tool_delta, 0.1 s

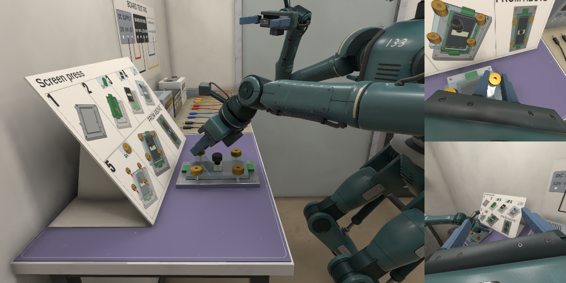R 136 -39 840, -78 7 -62, -62 -13 77, 110. L -41 252 585, -60 70 38, 53 0 84, 25. Base. Camera 304, -2 37 93, 100 4 0

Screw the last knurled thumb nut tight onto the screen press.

L501500499500499500513 B500500500
